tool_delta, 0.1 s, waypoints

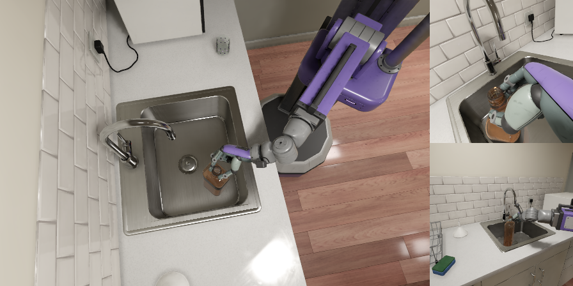R 0 852 191, -59 58 -56, -69 0 72, 24, tips 15 25 122, 24 63 122, 7 65 122, -8 29 64, -17 31 56. Camera 1911, -1 95 32, 100 1 0

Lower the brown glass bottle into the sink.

R467500522498500501485t505528489i498489497m499484493r500500499l500500501
